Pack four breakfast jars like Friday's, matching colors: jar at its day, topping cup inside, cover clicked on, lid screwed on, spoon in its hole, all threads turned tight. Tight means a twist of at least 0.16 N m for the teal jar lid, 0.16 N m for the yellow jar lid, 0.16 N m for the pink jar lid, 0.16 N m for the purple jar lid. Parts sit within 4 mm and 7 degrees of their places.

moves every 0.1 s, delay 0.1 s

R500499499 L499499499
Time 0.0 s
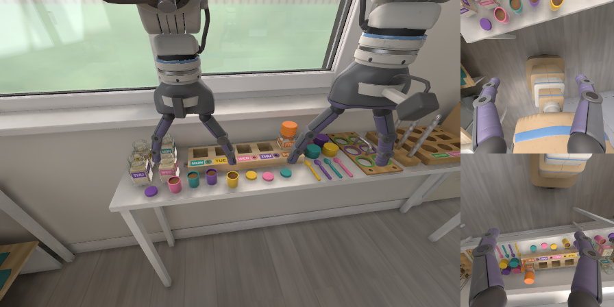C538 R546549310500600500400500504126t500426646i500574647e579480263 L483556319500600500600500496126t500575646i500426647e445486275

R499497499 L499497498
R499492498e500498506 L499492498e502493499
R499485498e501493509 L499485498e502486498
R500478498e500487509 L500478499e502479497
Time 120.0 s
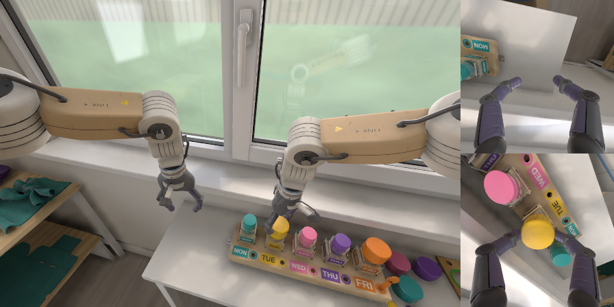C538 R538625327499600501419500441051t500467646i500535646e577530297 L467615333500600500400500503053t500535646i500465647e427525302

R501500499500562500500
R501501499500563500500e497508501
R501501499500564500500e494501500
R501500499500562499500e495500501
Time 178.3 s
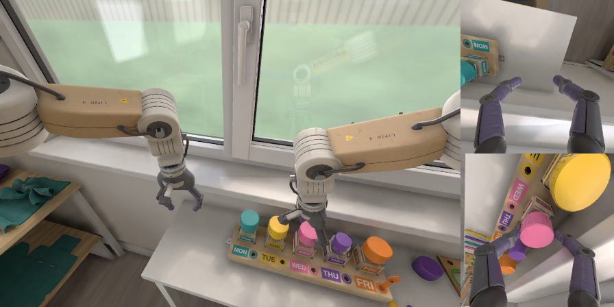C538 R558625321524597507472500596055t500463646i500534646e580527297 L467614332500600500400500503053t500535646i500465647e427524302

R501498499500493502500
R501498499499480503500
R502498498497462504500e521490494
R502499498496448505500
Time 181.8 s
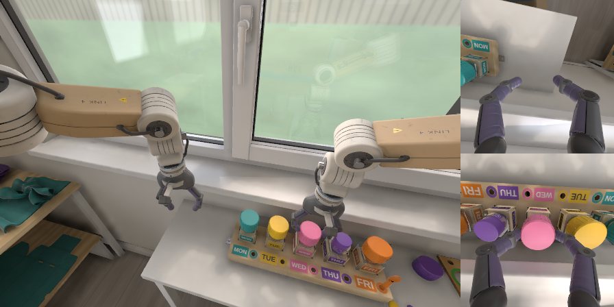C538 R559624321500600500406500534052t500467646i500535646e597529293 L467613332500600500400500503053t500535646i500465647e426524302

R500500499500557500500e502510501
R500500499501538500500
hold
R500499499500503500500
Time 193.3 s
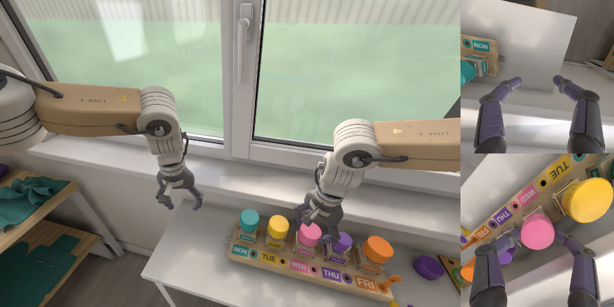C538 R559625321500600500438500579056t500464646i500536647e598531293 L467613332500600500400500503053t500535646i500465647e426524301

R499498498500448500500t500498500
R499498498500441500500e493489501
R499498499500437500500
R500498499500441500500
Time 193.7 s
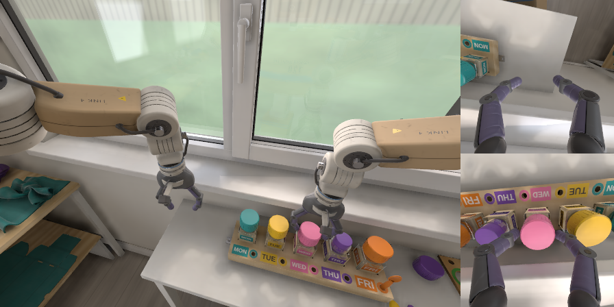C538 R559625321500600500403500526060t500461646i500538647e597528293 L467613332500600500400500503053t500535646i500465647e426524301

R500499499500460500500
hold
hold
hold
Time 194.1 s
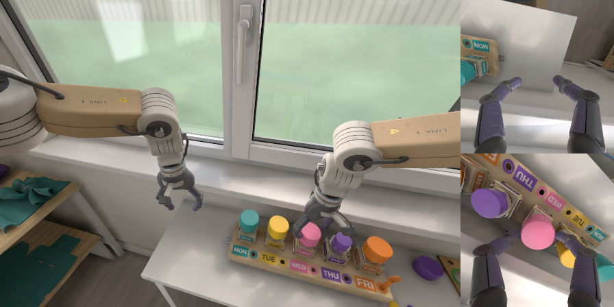C538 R559625321500600500405500469060t500461646i500538647e595526293 L467613332500600500400500503053t500535646i500465647e426524301

R500498498500500500500t500505500i500495500
R500498498500499500500
R499498498500498500500t500505500i500495500
Rt500501500i500499500
R500499499500500500500t500509498i500486497
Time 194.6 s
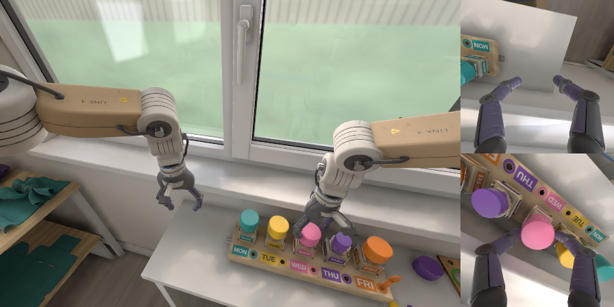C538 R559625321500600500405500468054t500465646i500536647e595526293 L467613332500600500400500503053t500535646i500465647e426524301

R500499499500505500500t500518495i500474493
R500499499500524500500t500523493i500466489
R500500499501543500500
R500500498501554500500t500523494i500466489e502509501
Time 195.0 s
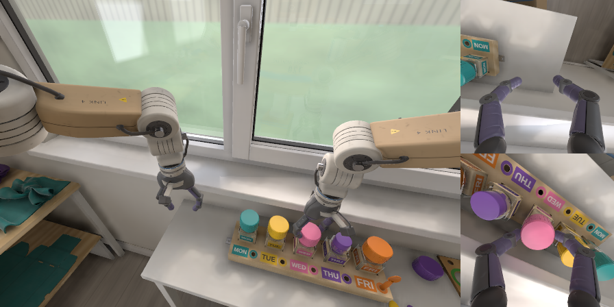C538 R559625321500600500402500480051t500467646i500534646e596527293 L467613332500600500400500503053t500535646i500465647e426524301

R500499499500553500500
R500499499500546500500
R500499499500534500500
R500499499500519500500
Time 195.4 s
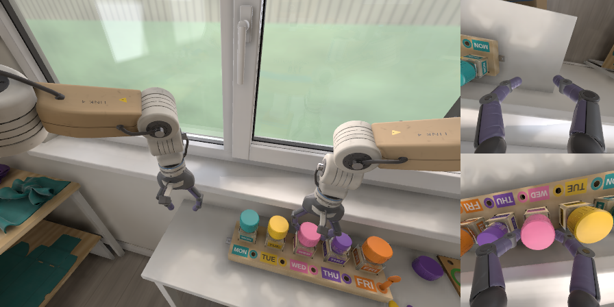C538 R559625321500600500413500549050t500467646i500534646e598530293 L467613332500600500400500503053t500535646i500465647e427524302

R499499499500508500500
hold
hold
Rt500517496i500474493
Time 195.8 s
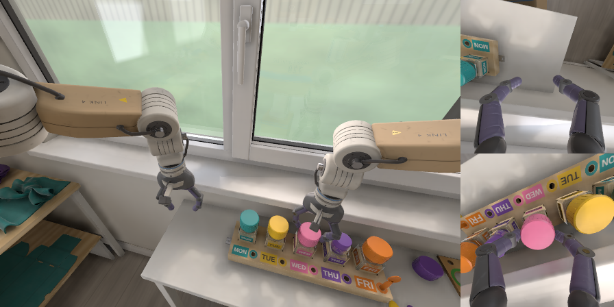C538 R559625321500600500421500562051t500467646i500534646e598531293 L467613332500600500400500503053t500535646i500465647e426524302

R500496499t500506499i500491499
R501488498t500499500i500501500
R506478498t500497500i500503500
R519469495t500495500i500504500
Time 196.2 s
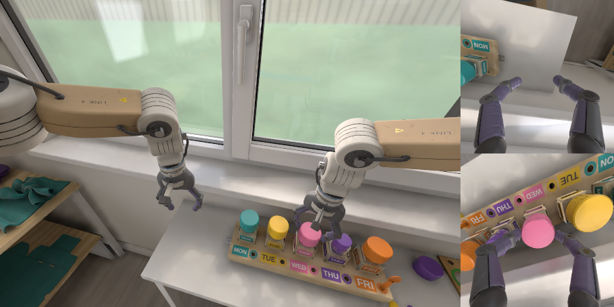C538 R559623321500600500422500562055t500465646i500537647e598530292 L467613332500600500400500503053t500535646i500465647e426524301

R533468492t500492500i500506500e525479483
R545474491501498499500t500494500i500505500
R550482490501496499500
R553495489502493499500i500501500
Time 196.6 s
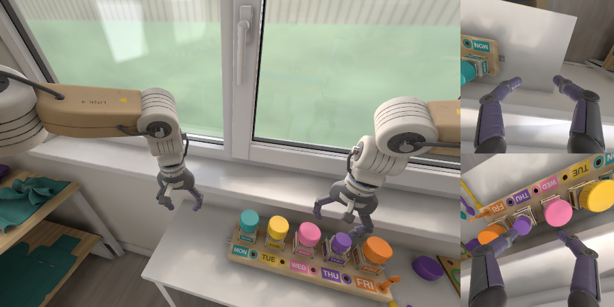C538 R573612319500600501421499561067t500458646i500542647e609523286 L467613332500600500400500503053t500535646i500465647e426524302

R555505489503490498500
R554510489504488498500
R554510489504488497500e532510468
R554510488504488497500e527509468
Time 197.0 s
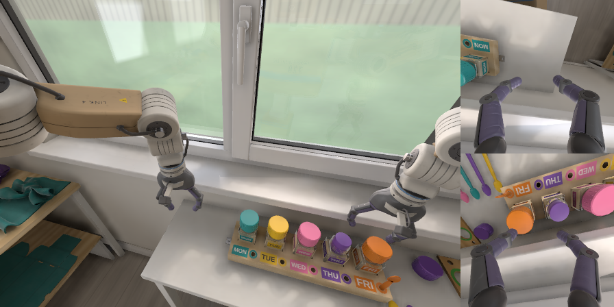C538 R596614315501600506413498550068t500458646i500542647e624524273 L467613332500600500400500503053t500535646i500465647e426524302

R555511489505488497500e525510466
R554511489505488497500e523513465
R553511489504489497500e520518467
R551516489503490497500e515522473
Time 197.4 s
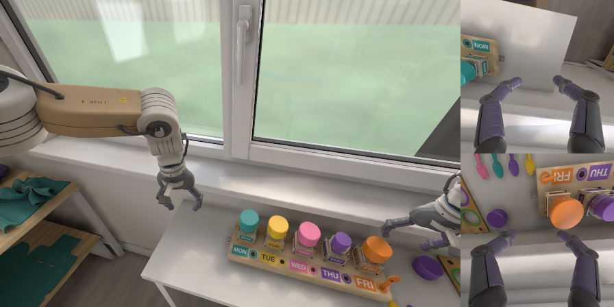C538 R619619311502599513406498534068t500458646i500542647e636529258 L466613333500600500400500503053t500535646i500465647e426524302

R547522491503492497500e512522477
R541529492502495497500e508522486
R536534493501497498500
R530537493
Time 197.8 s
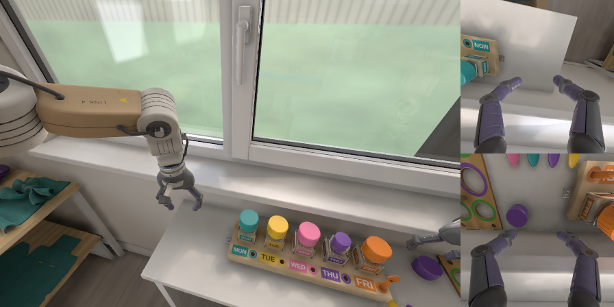C538 R637630308504599516403500525068t500458646i500542647e641538248 L466613333500600500400500503053t500535646i500465647e426524302

R525535495
R517526496
R510517497
R503507499
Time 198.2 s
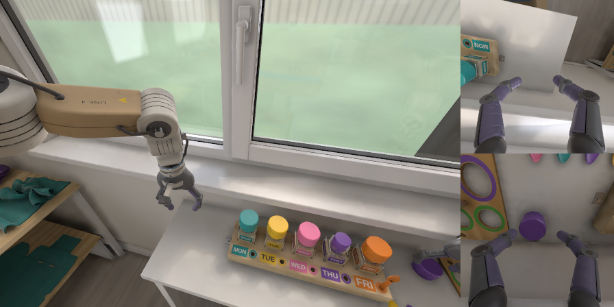C538 R647643306504599516403500524068t500458646i500542647e641543249 L466613333500600500400500503053t500535646i500465647e426524302

hold
hold
R499498499
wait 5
R498497499
hold
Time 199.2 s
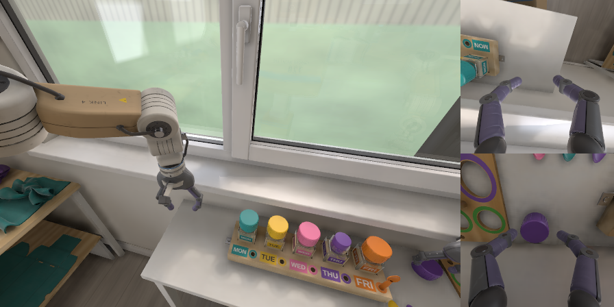C538 R648645306504599516403500524068t500458646i500542647e641544249 L466613333500600500400500503053t500535646i500465647e426524302

hold
hold
R501505502501500500500t500505500i500495500
R503511504
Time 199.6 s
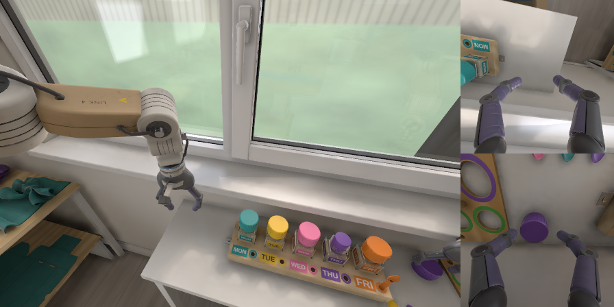C538 R648644307504599516403500525068t500458646i500542647e641544249 L466613333500600500400500503053t500535646i500465647e426524302

R504513504t500505500i500495500
R503511503t500505500i500495500
R502506502t500505500i500495500
Rt500505500i500495500
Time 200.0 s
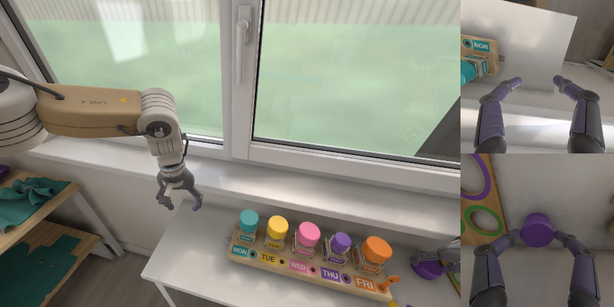C538 R650650308504598517403500524056t500464646i500536647e639546253 L466613333500600500400500503053t500535646i500465647e426524302

Rt500502500i500496499
Rt500502500i500494499
hold
R498496499t500503499i500495499
R496486499
R492473499
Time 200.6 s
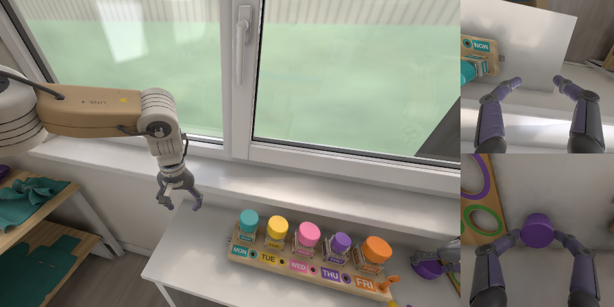C538 R650650309504598517403500524054t500465646i500535647e639547253 L466613333500600500400500503053t500535646i500465647e426524302

R485460498500498500500
R477453496500496500500
R469454492500490500500
R462459486499484500500
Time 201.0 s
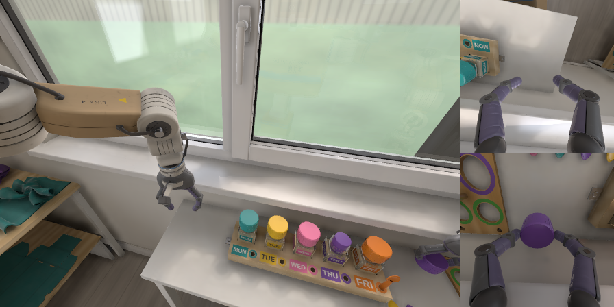C538 R644637308504598518402500522054t500465646i500535646e641542247 L466613333500600500400500503053t500535646i500465647e426524302

R457466482499480500500
R454469482499477500500
R452470487499474500500
R451469496499473500500e496487514
